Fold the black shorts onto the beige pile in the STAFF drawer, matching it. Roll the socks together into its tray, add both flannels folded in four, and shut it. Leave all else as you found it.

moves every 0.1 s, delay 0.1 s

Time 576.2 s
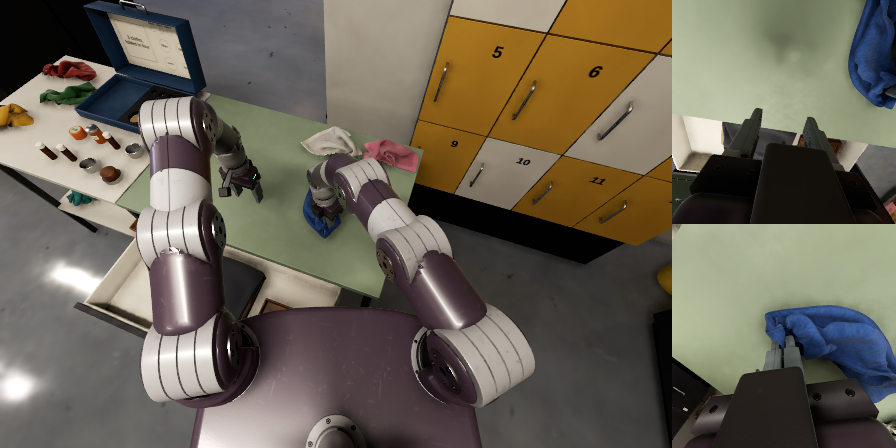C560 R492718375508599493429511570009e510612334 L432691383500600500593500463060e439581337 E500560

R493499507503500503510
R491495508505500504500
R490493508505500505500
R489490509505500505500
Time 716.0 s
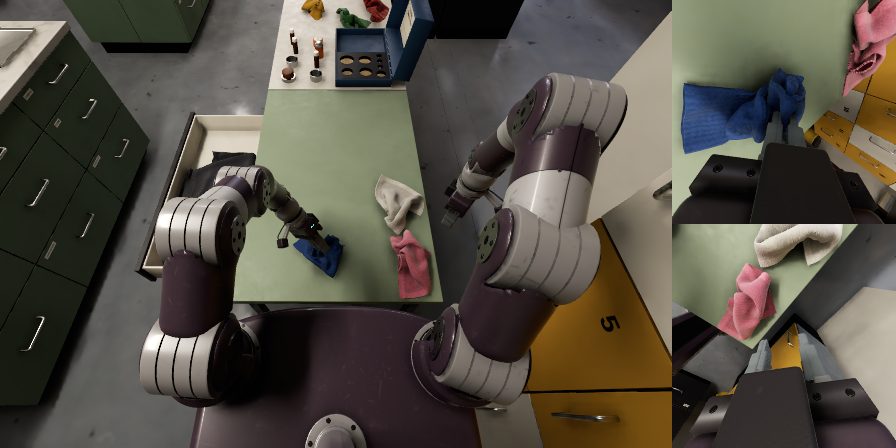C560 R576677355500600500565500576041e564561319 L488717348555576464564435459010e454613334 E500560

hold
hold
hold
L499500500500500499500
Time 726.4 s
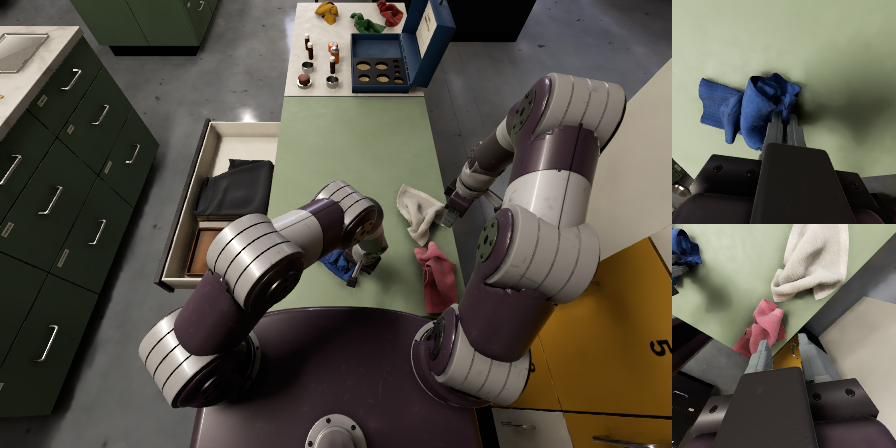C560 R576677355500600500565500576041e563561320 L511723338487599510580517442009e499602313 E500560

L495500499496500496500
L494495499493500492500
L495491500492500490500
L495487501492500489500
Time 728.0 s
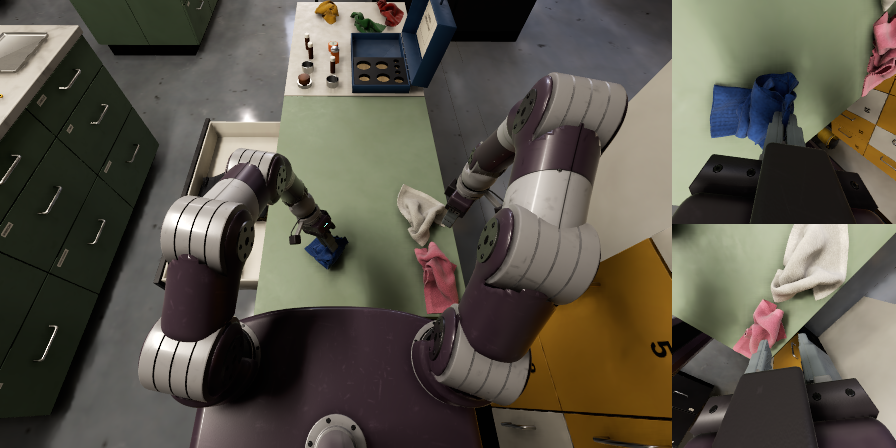C560 R576677355500600500565500576041e564561319 L494714349545583467568445452008e463603333 E500560

L495508502496500494500
L498502500499500498500
hold
hold
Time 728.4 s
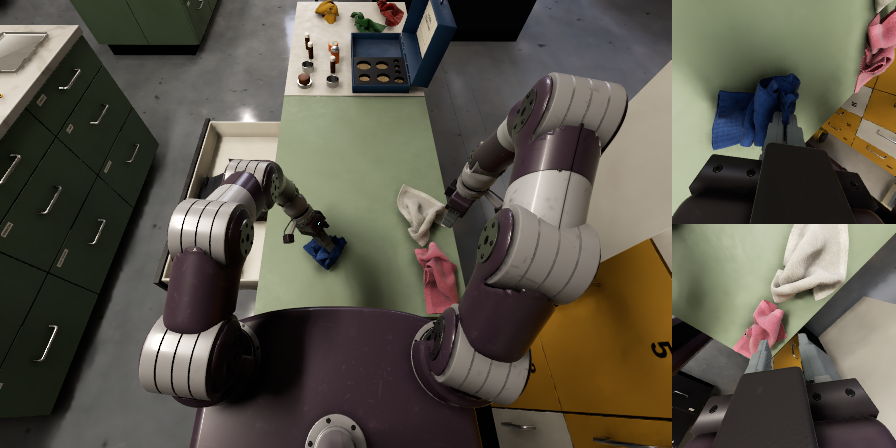C560 R576677355500600500565500576041e564561319 L493717350551577463563437455008e458612335 E500560

hold
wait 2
L500500500
hold
hold
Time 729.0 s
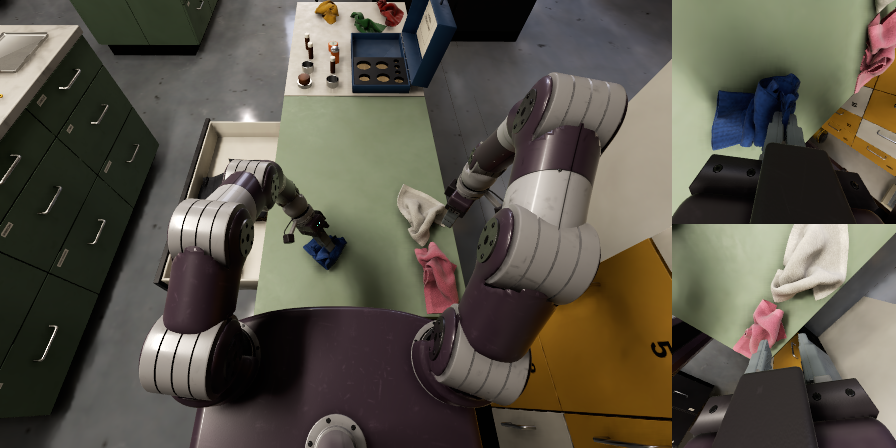C560 R576677355500600500565500576041e564561319 L493717350551578463563437455008e458612335 E500560

hold
L501497497500500500512
L503495496501500500516
L499495499503500503500
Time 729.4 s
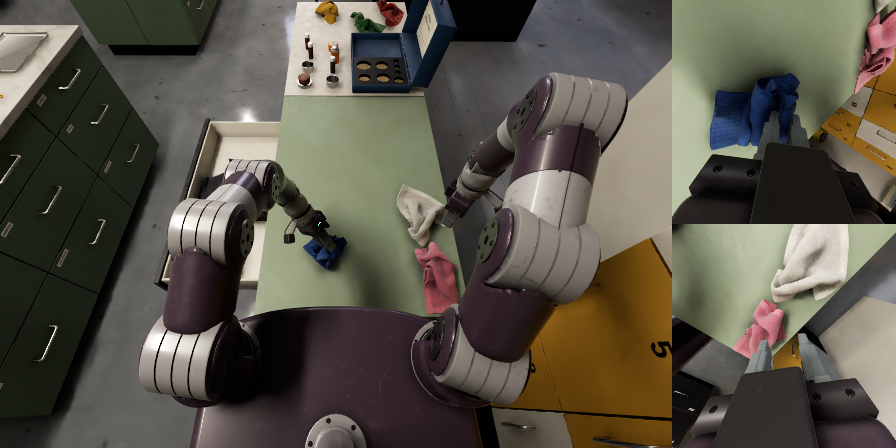C560 R576677355500600500565500576041e564561319 L494716349551578463563437455024e459612335 E500560

L494496503504500506500
L489495507506500509500
L486492509509500512506
L487483508510500514500
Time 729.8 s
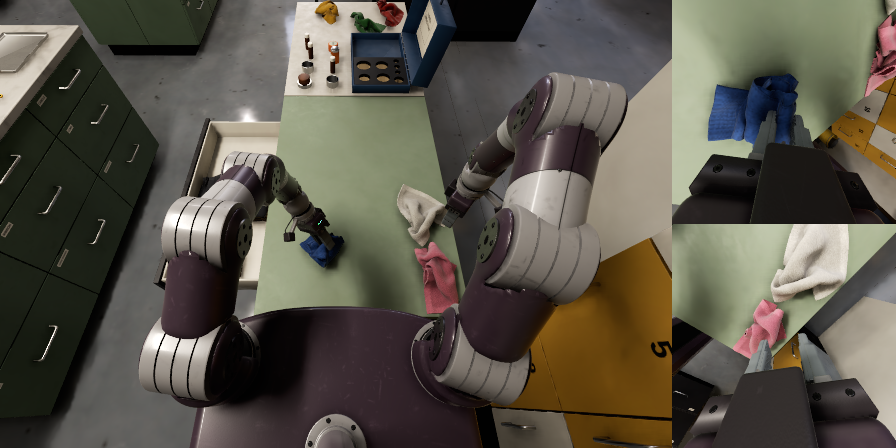C560 R576677355500600500565500576041e564561319 L490714352542586470569448450030e460606334 E500560

L489476506510500515514
L493477503509500514500
L496481500508500513513
L498484499508500513500
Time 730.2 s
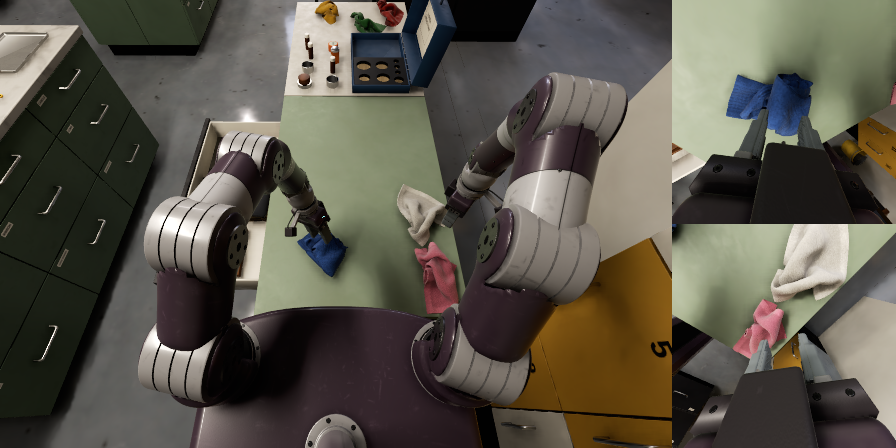C560 R576677355500600500565500576041e564561319 L486705355523596484578472444056e464591330 E500560

L498484500509500513513
L498484500509500513500
L498485499508500512500
L499491499504500507500
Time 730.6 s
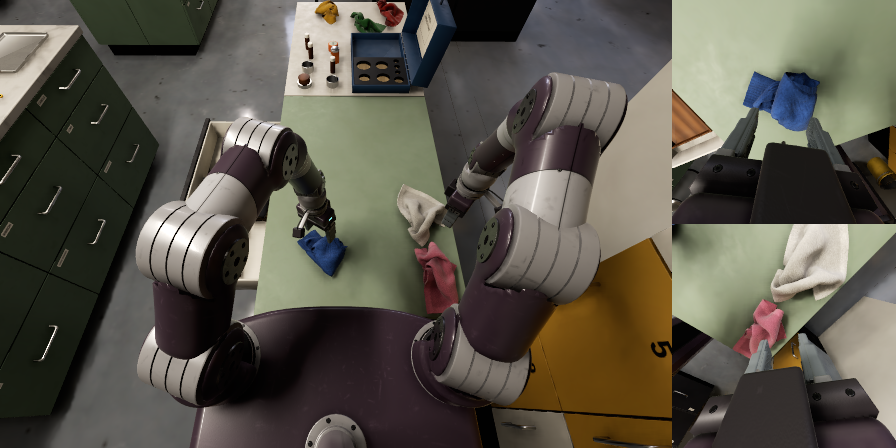C560 R576677355500600500565500576041e564561319 L486698355504600497581495441070e471580325 E500560

hold
L499499500
L499499500500500500500
hold
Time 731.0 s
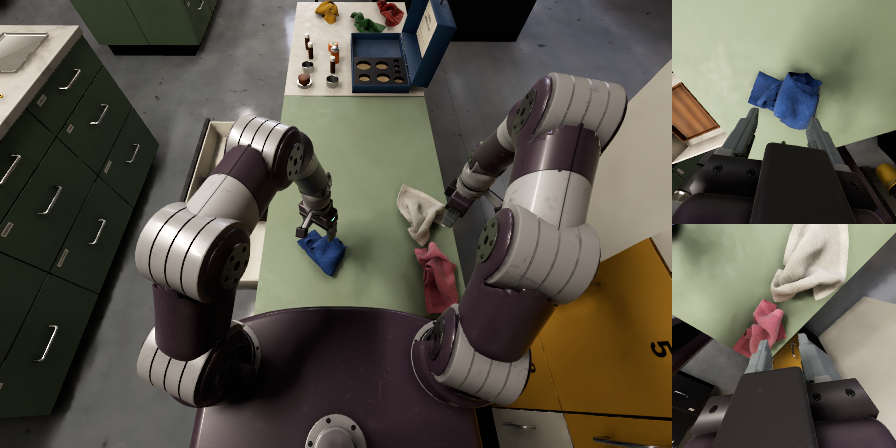C560 R576677355500600500565500576041e564561319 L486697355500600500581500441070e473578323 E500560

hold
hold
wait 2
L508510491501499501490
L518520484502498503479
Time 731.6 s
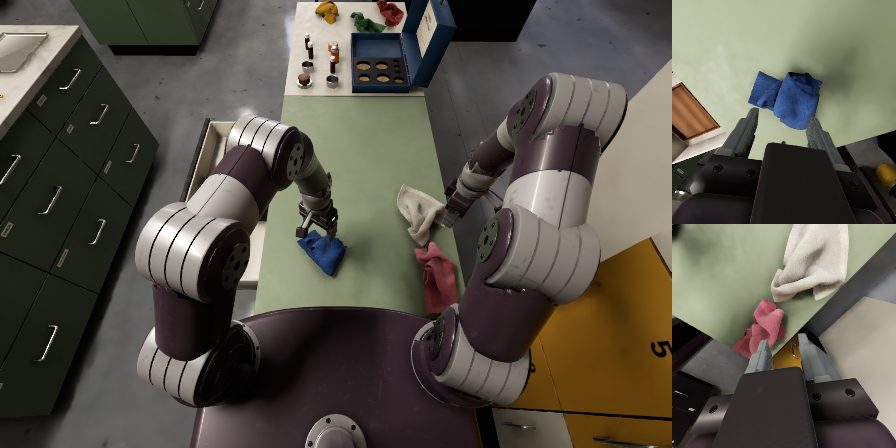C560 R576677355500600500565500576041e564561319 L486697355500600500581500441070e473578323 E500560

L522522482503498503500
L522522482503498502489
L521522482502497502500
L519523483502497502500
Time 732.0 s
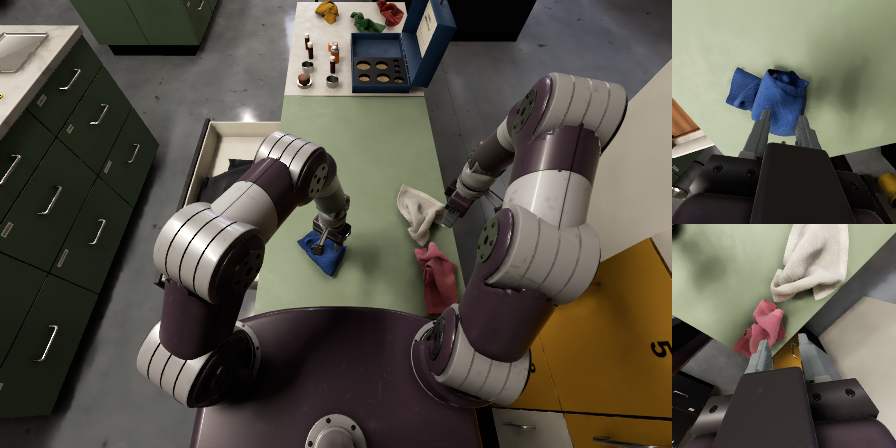C560 R576677355500600500565500576041e564561319 L495707348496600503583505444038e482585321 E500560

L512524489
L504526496501500500500
L499527499
L498525500500500500490
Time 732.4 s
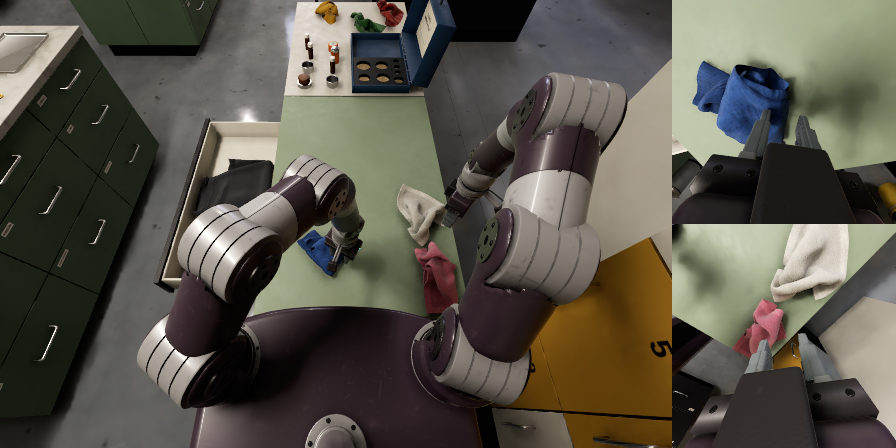C560 R576677355500600500565500576041e563561319 L500718344493600505584509446038e489595319 E500560

L497515501
L495505501500500500489
L494506502
L494507502500500499491
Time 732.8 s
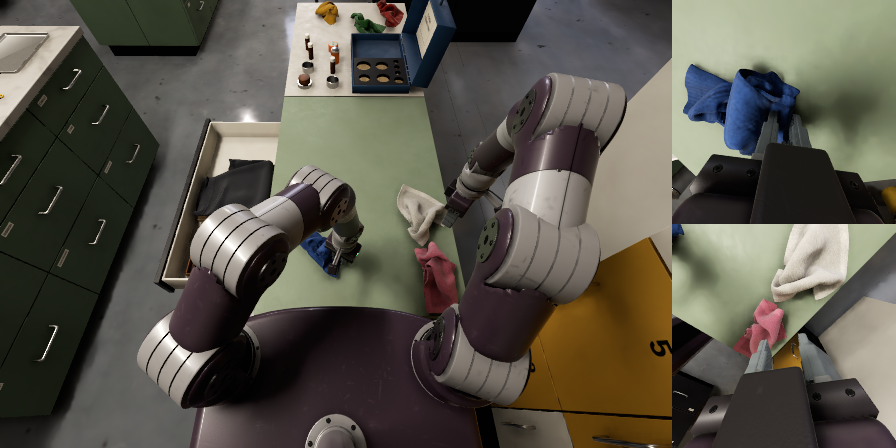C560 R576677355500600500565500576041e564561320 L500723345492600505584510446018e489601321 E500560

L493507502501500500500
L493507502501500501495
L494507501501500500495
hold
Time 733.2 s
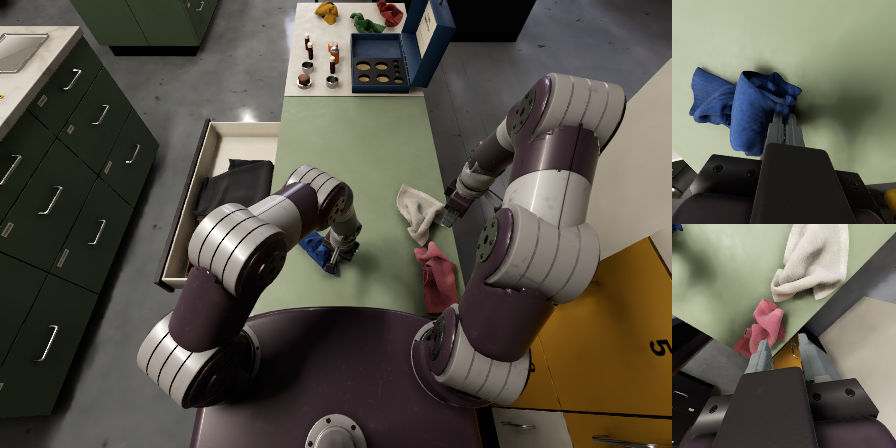C560 R576677355500600500565500576041e563561320 L498723347491599506584511446006e488601321 E500560

hold
hold
hold
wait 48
L494494500496501495500
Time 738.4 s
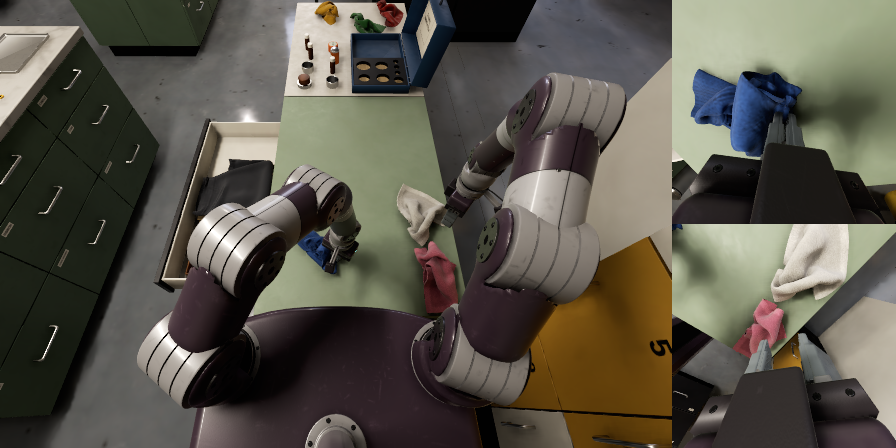C560 R576677355500600500565500576041e563561320 L498723347491599507584511446006e488601321 E500560

L492480502492502490500
L488472507493503489500
L484470510494503490500
L480473513493502490500
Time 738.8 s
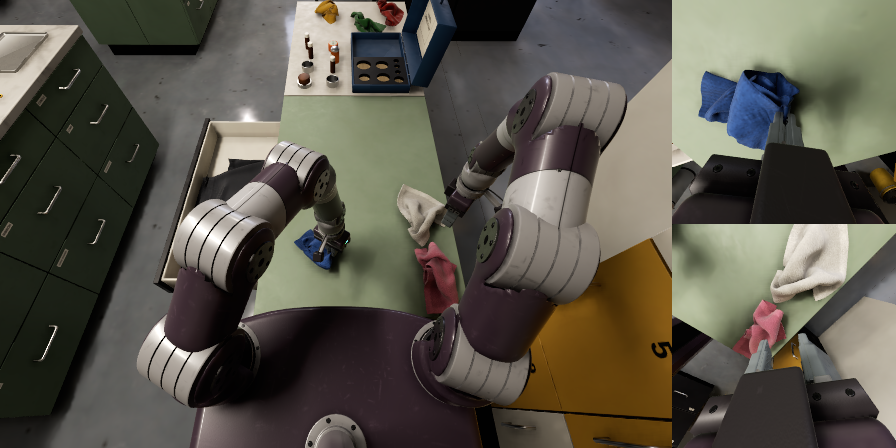C560 R576677355500600500565500576041e564561318 L494714348504600497582496444005e482593325 E500560

L477477517493502489490
L473484521493503489500
L472491520493503490500
L482496512496501494500
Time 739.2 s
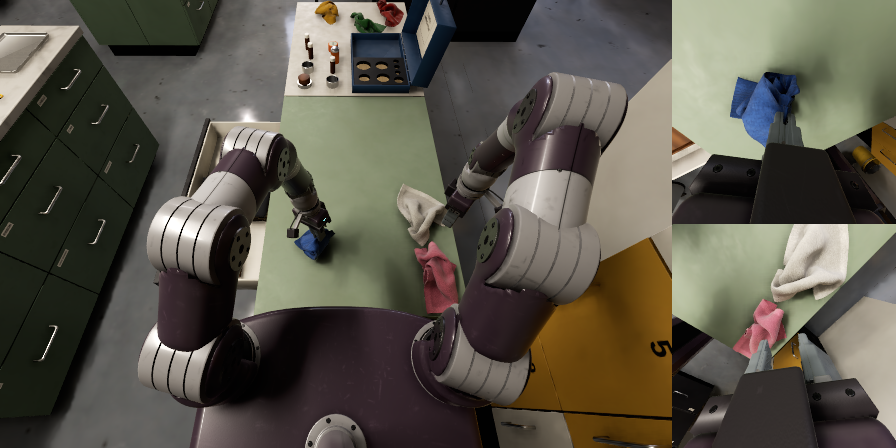C560 R576677355500600500565500576041e564561319 L484706357519597486578476442004e466589330 E500560

hold
L499499499
hold
hold
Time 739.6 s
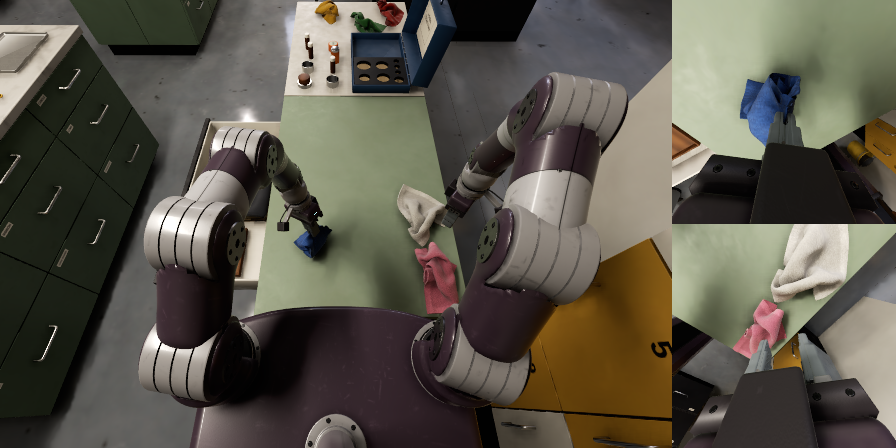C560 R576677355500600500565500576041e564561319 L481706358522596484577472443004e461590332 E500560

L500500500
hold
hold
hold
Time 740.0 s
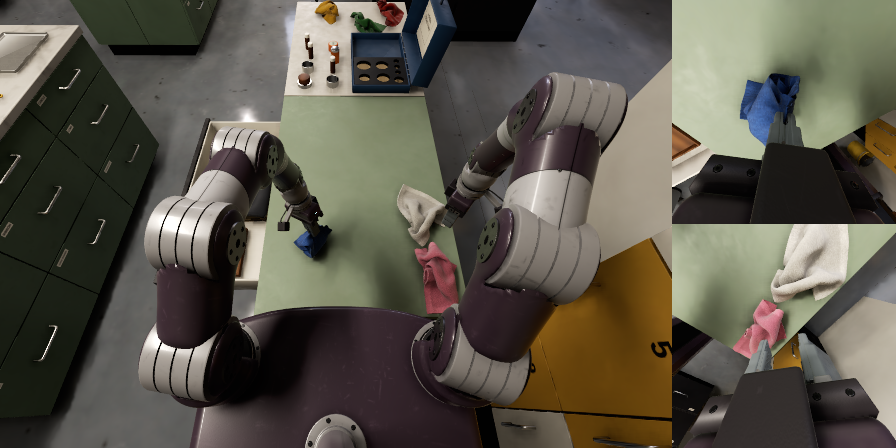C560 R576677355500600500565500576041e564561319 L481706359522596484577472443004e462590332 E500560

hold
L499499499
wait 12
L487504509497501496500
L476509518494502492500
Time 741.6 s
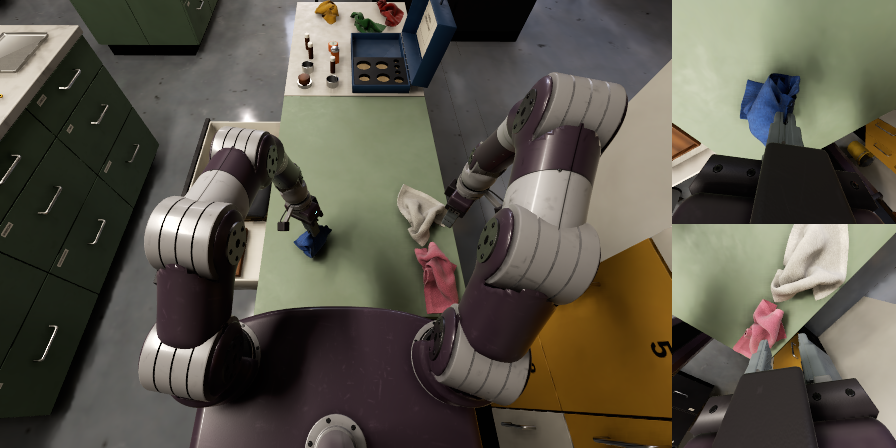C560 R576677355500600500565500576041e564561319 L480706359523596483577472443004e461590332 E500560

L474515518493502491500
L478519515495502492500
L485523510496502494500
Re500501502 L491523506497501495500e489533511
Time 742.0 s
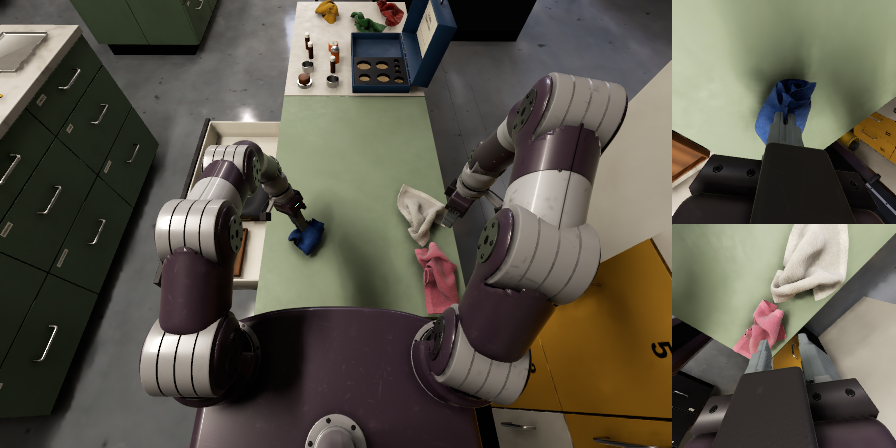C560 R576677355500600500565500576041e564561318 L471713367534590473571456444004e451605338 E500560

L496514502e494517508
L499505499e499505502
Le501501500
hold
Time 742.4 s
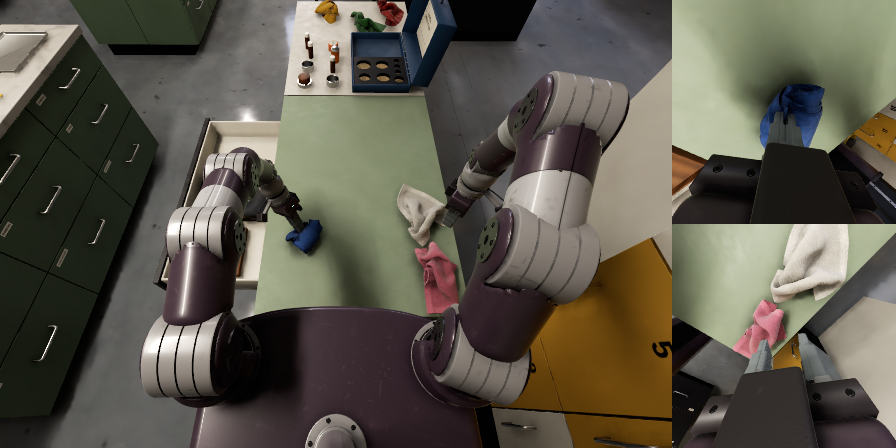C560 R576676355500600500565500576041e564560319 L469718368537588471569453445004e448613341 E500560

hold
hold
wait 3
L500503499502500502516
L500506499504500504520
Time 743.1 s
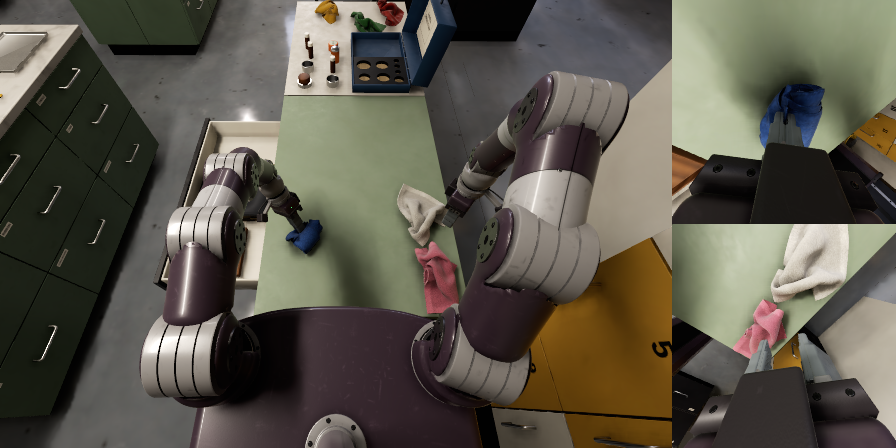C560 R576676355500600500565500576041e564560319 L469718368537588471569453445004e448613341 E500560

L497504500504500506500
L493500504505500508500
L490497507508500510500
L488492509510500512506
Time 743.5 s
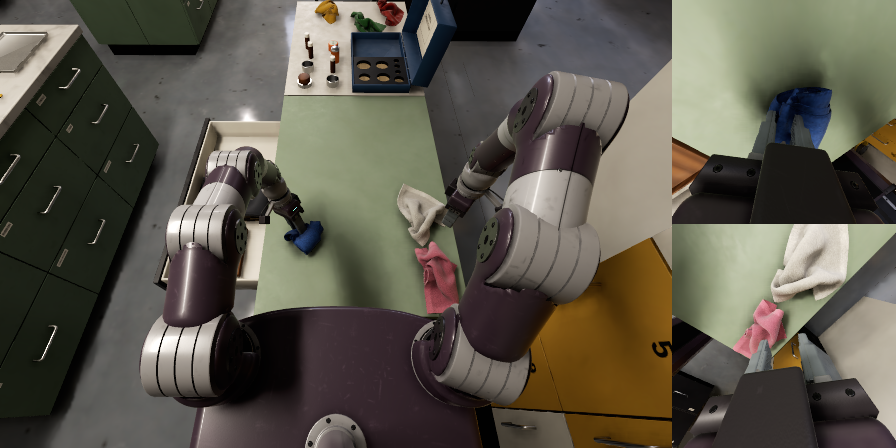C560 R576676355500600500565500576041e564560319 L468720369529593476573463442024e450611340 E500560

L487483509510500513500
L490475507510500513513
L501472498508500510500
L511471490505500506513
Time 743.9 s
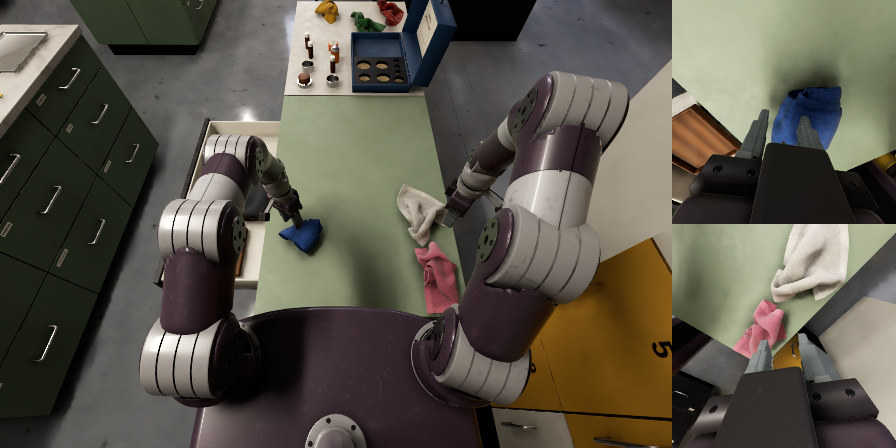C560 R576676355500600500565500576041e564560319 L463714373511599491577486438043e454598339 E500560

L515471487502500504500
L516472487502500504514
L516472487502500504500
L515474487502500503500
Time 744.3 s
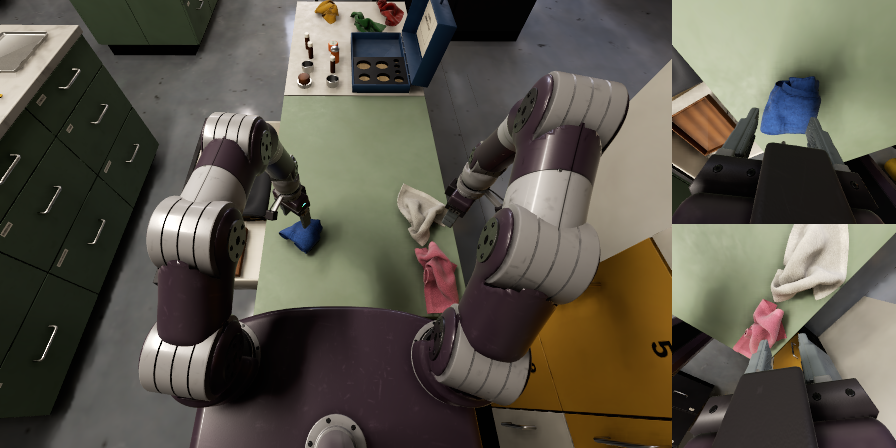C560 R576676355500600500565500576041e564560319 L469701369503600498578497437070e461583334 E500560

L509484491
hold
hold
L499499500
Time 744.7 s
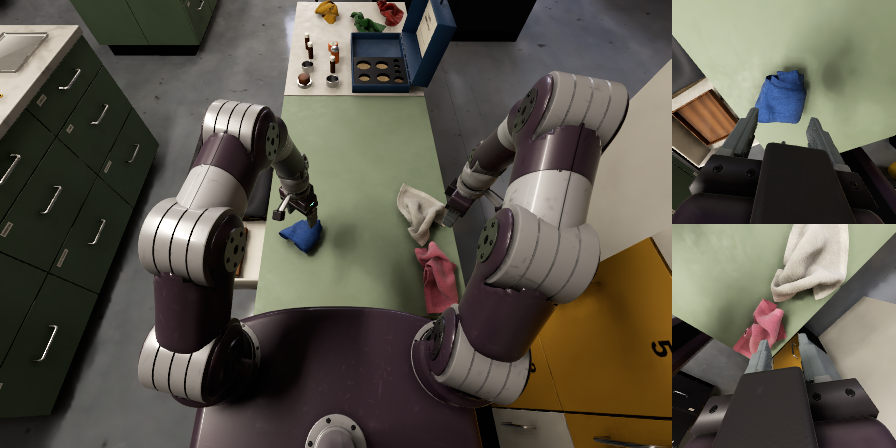C560 R576676355500600500565500576041e564560319 L473694366500600500578500437070e464576330 E500560

hold
hold
hold
hold
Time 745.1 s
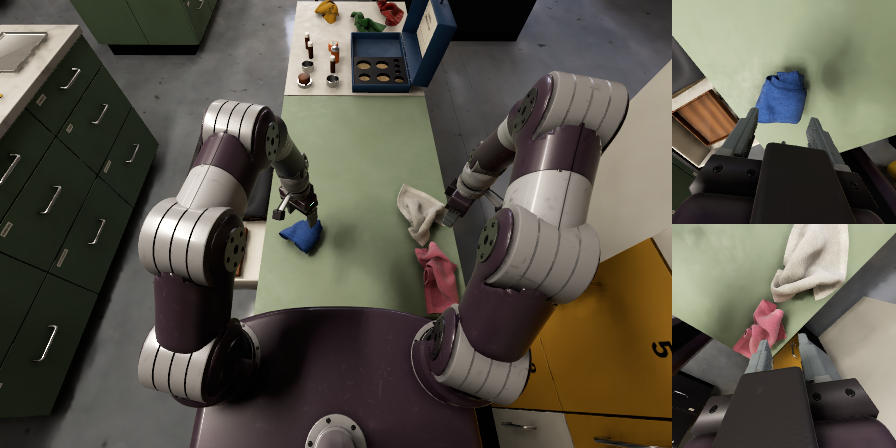C560 R576676355500600500565500576041e564560319 L473694366500600500578500437070e464576330 E500560

L500499499
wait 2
L499499499
L501507496502500503496
L505523492506500508500
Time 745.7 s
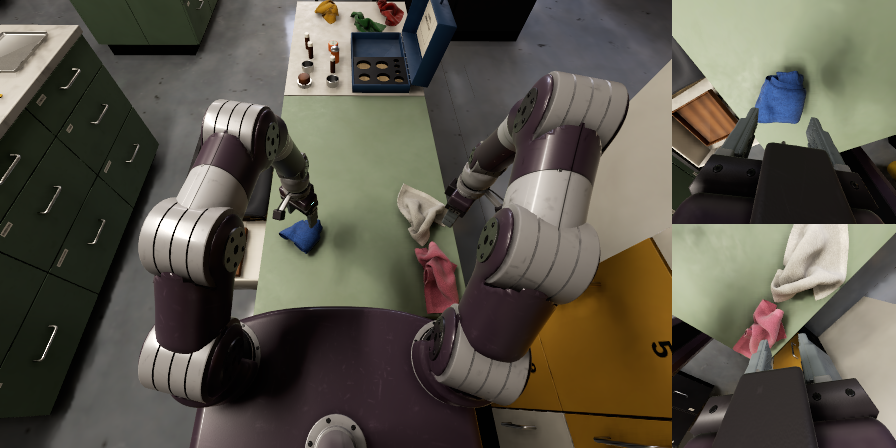C560 R576677355500600500565500576041e564560319 L473694366500600500578500437070e464576330 E500560

L509534490509499511493
L511536489509499512500
L509533492508500509500
L504530496
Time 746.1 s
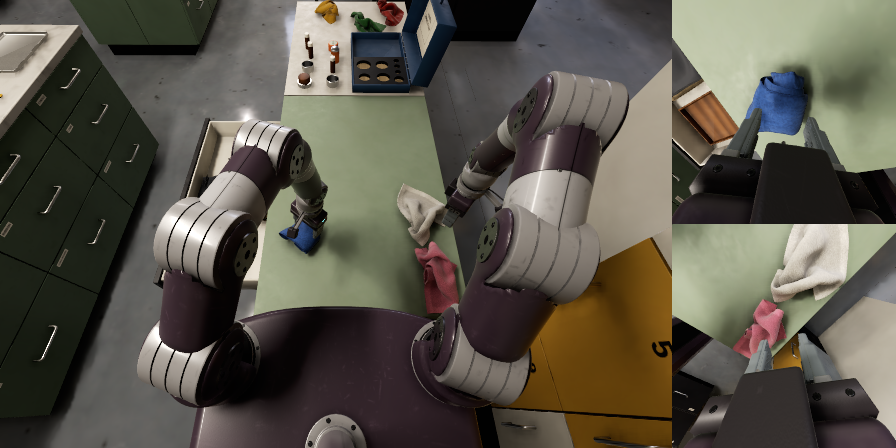C560 R576676355500600500565500576041e564560319 L476707362486598510577518438062e474586328 E500560

L501528499
L499527499
L498520500501500500489
L496509502
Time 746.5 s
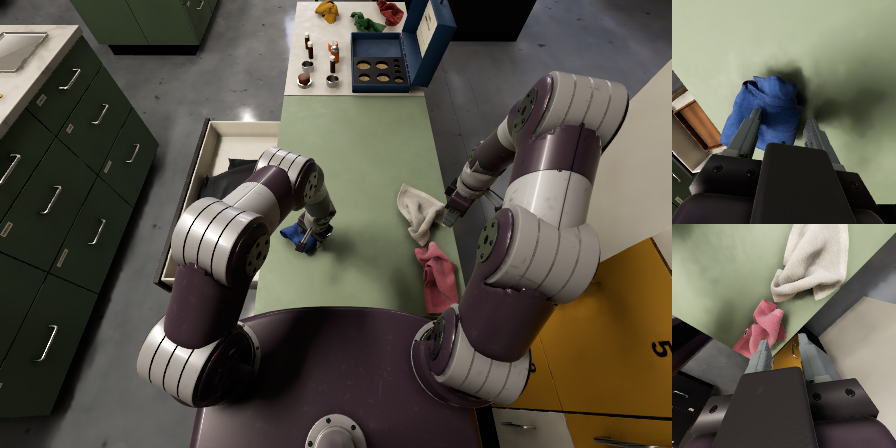C560 R576676355500600500565500576041e564560319 L477720361482597514576522439062e477599328 E500560

L495502502500500499490
L494502503500500499490
L493503503500500500490
L493502503499500500490
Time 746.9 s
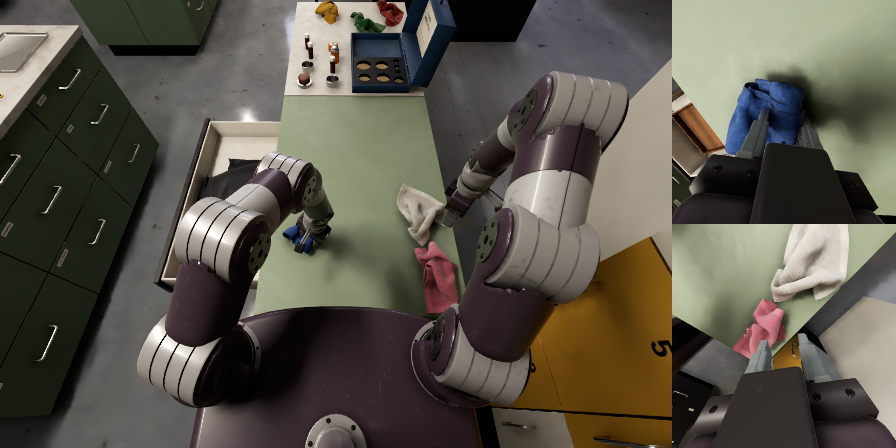C560 R576677355500600500565500576041e564560319 L476722363482597515576523439041e476601329 E500560

L494503502499500499490
L493503502500500499490
L494503502500500499490
L495504500499500500490
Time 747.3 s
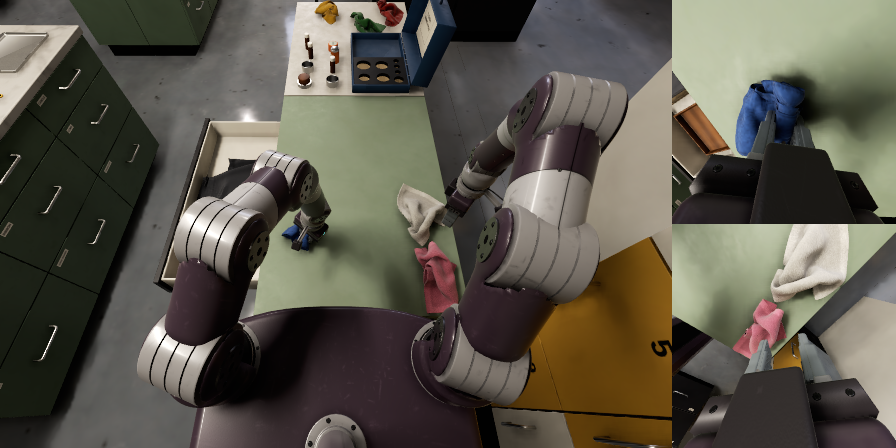C560 R576677355500600500565500576041e564561319 L474722365482597515576523439025e474601330 E500560

L497505498499500500490
L497505498500500500490
L497505498500500500491
L498505498499500500491
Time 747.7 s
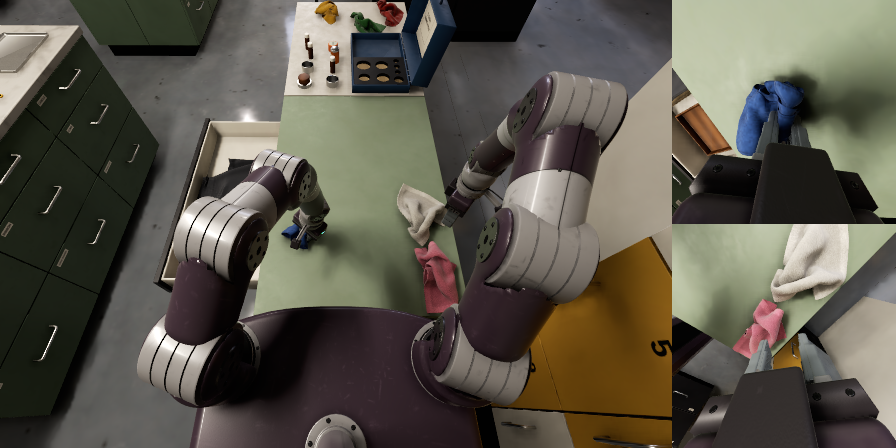C560 R576677355500600500565500576041e564561320 L473721365482597515576523439018e474601330 E500560

L498505498499500500491
hold
hold
hold
L497494497
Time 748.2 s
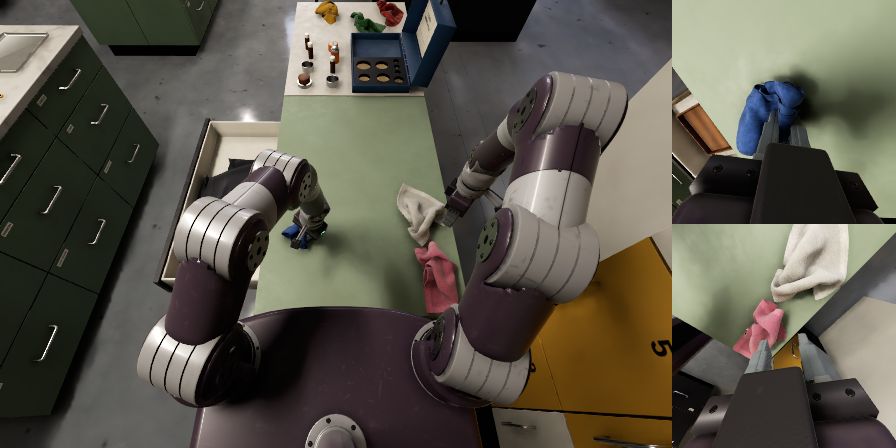C560 R576677355500600500565500576041e564561320 L473721366482597514576523439017e474601330 E500560

L497483497
L498478498499500499492
L499476498500500499492
L499484498500500500492
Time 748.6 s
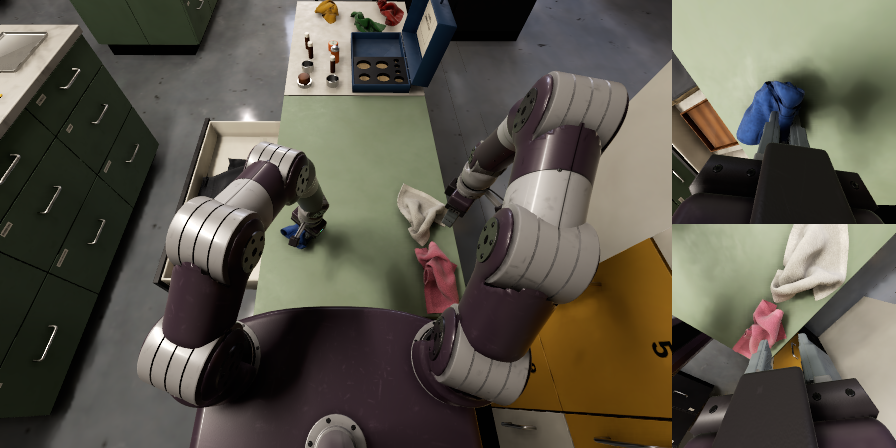C560 R576676355500600500565500576041e564560319 L473715364483598514576522439016e473595329 E500560

L499494498
hold
hold
hold
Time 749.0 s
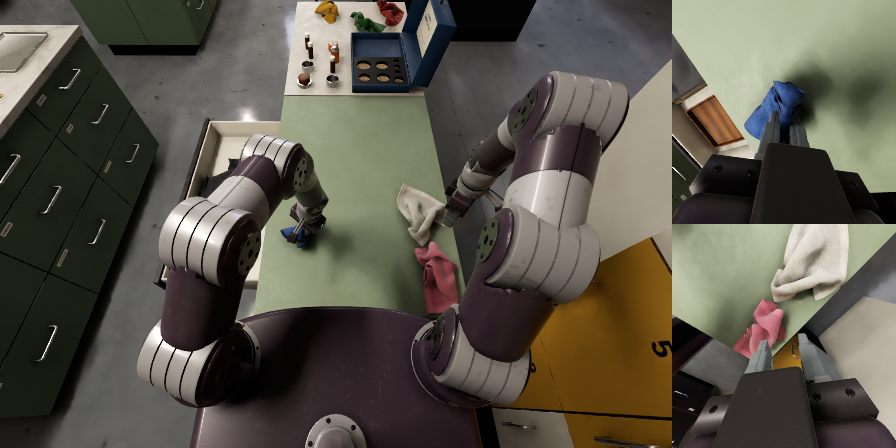C560 R576676355500600500565500576041e564560319 L473711364483598514576522439015e473591329 E500560

hold
hold
hold
hold
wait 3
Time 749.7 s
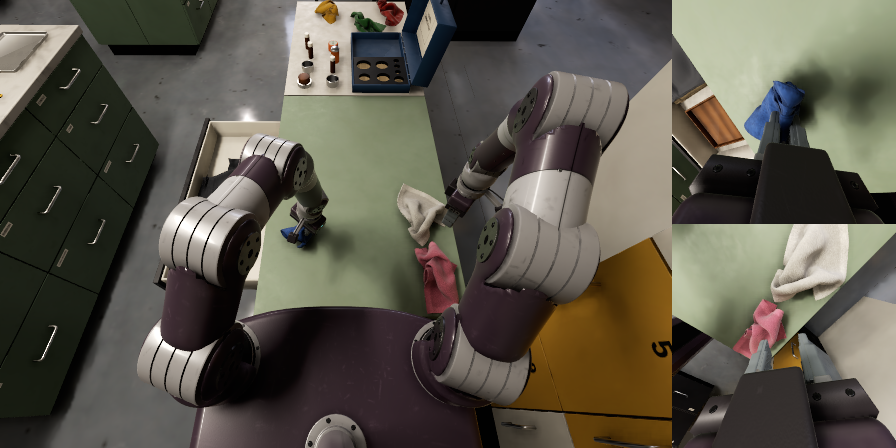C560 R576676355500600500565500576041e564560319 L473711364483598514576522439015e473591329 E500560

hold
L492489500501497501500
L484479501501494501500
L480477500500494500500
L478478500500493500500
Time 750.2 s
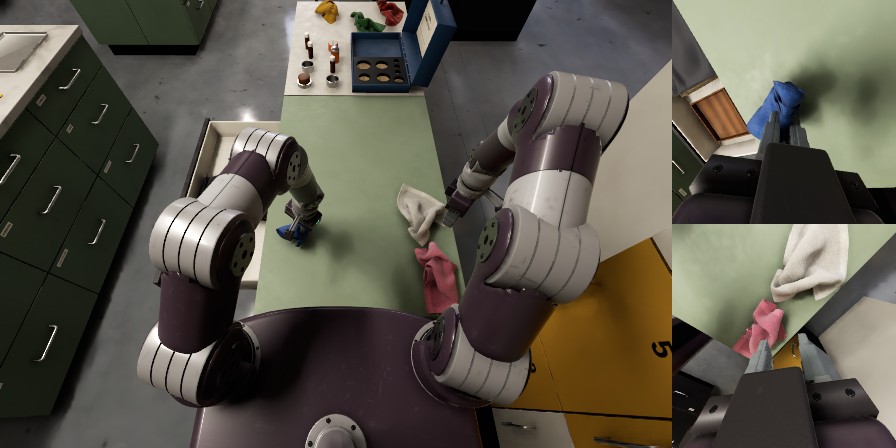C560 R576677355500600500565500576041e564560319 L469706365482597514579523443015e471587328 E500560

L469484500500491500500
L459491499500490501500
L454494499500489501500
L453494499500489501500
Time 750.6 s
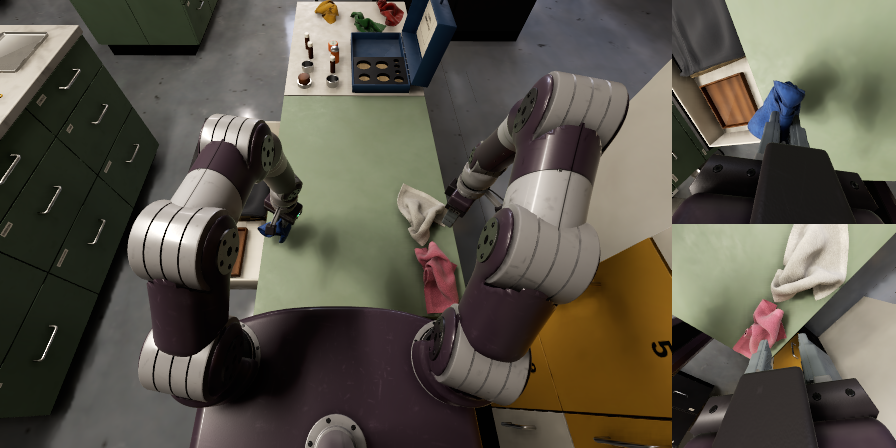C560 R576677355500600500565500576041e564560319 L454700365480597511586522454015e462581328 E500560

L454494500500489501500
L454495500500489501500
L454501499500489501500
L454507499501489501500
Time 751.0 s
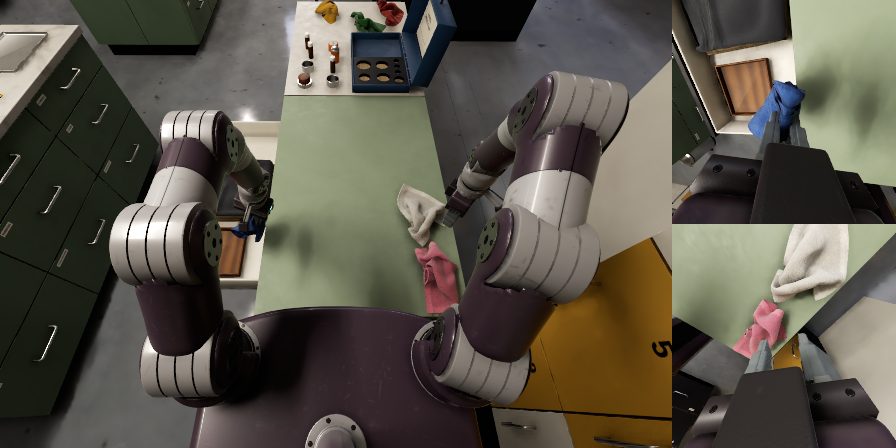C560 R576676355500600500565500576041e564560319 L434698366479598507592522469015e449579329 E500560

L454510500501490501500
L454510500500490502500
L454510500501490502500
L455512499501490502500
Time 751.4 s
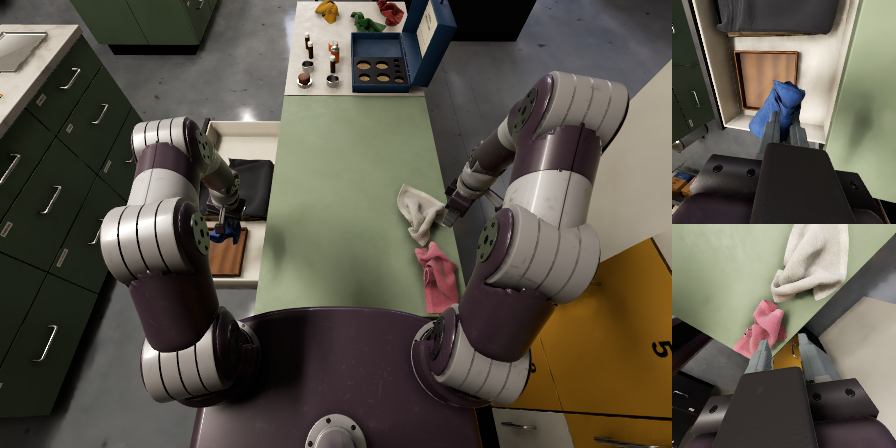C560 R576676355500600500565500576041e564560319 L414703366477597504596523483015e436584331 E500560

L459519499501492502500
L464527500501495502500
L466531501501496502500
L466532500500496502500
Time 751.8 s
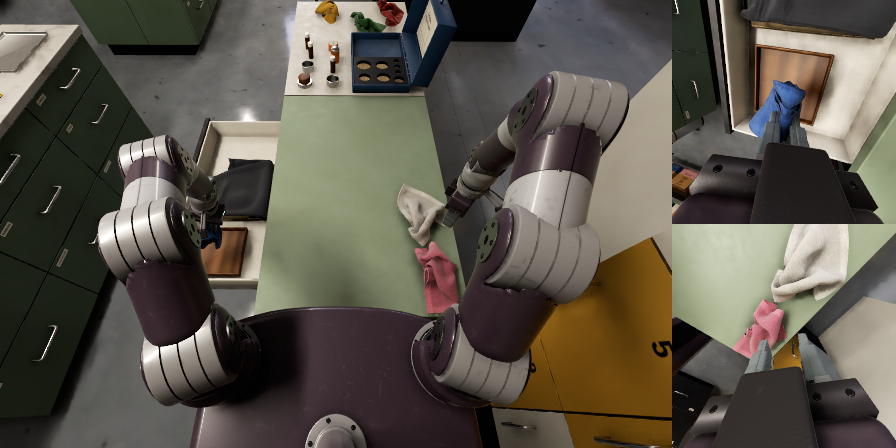C560 R576676355500600500565500576041e564560319 L397713366475597502597525493015e425594332 E500560

L466531500501496503500
L469528500501496503500
L481517500501497502500
L494505500
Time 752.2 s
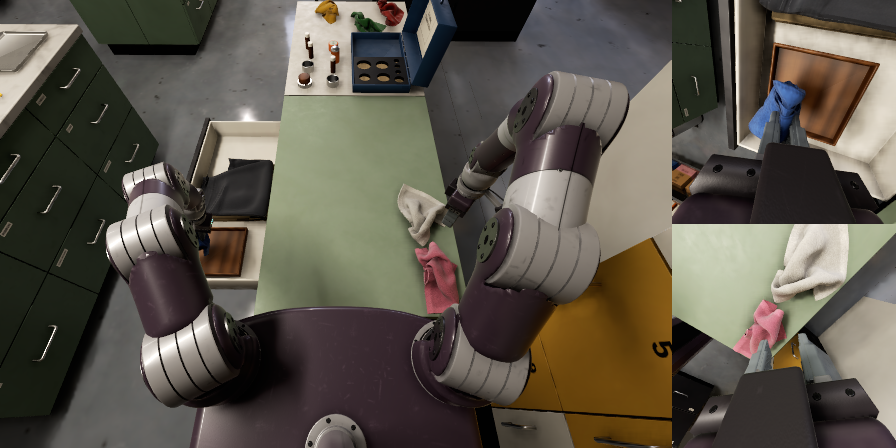C560 R576676355500600500565500576041e564560319 L384726366473596500596527498015e417611331 E500560

hold
hold
hold
L500500499
